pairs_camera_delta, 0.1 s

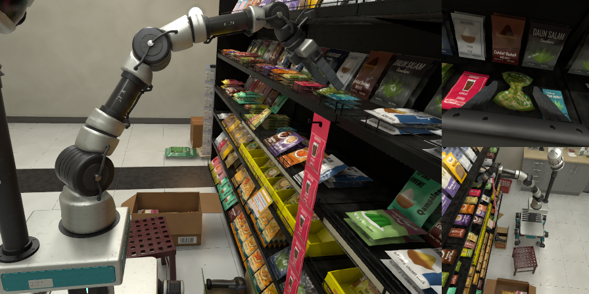R 340 -202 982, 70 61 37, 18 36 -92, 100. Camera 1311, 6 -93 -35

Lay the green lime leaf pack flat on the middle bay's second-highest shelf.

position x=-30 y=-26 z=-15 rotation rx=+0.3 ry=+1.1 rz=-2.9 grip=+28
